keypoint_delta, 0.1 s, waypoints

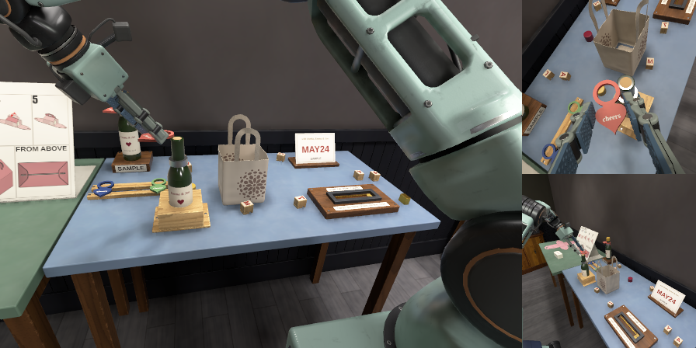R -214 192 528, 36 78 51, 80 2 -60, 43. Camera 424, 4 46 89, 100 -8 0

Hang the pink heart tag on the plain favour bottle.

R504489496517502493503501493
